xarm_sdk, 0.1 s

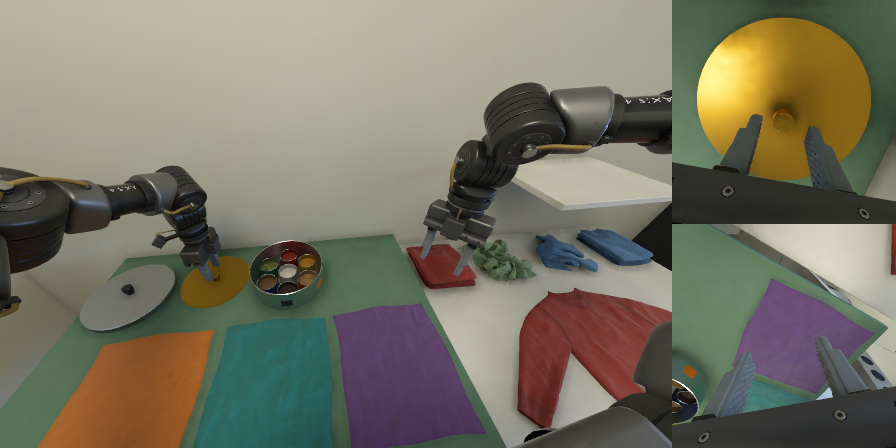R 404 -322 1043, -10 14 -98, -82 -57 0, 61. L 658 225 885, -1 0 -100, 98 -19 -1, 44. Base. Head -14 37. Camera 134 -21 1397, 77 -20 -61, -25 -97 0
right.set_servo_cartesian([403.7, -322.0, 1042.9, -180.0, 10.1, -55.3])
right.set_gripper_position(473)
left.set_servo_cartesian([658.2, 224.7, 885.4, -179.6, -0.2, 79.2])
left.set_gripper_position(338)
base.move(0.0, 0.0, 0.0)
head.move(-14.2, 37.3)

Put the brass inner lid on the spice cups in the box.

right.set_servo_cartesian([403.6, -322.2, 1042.9, -180.0, 10.1, -55.3])
left.set_servo_cartesian([657.6, 223.8, 881.8, -179.6, -0.2, 79.2])
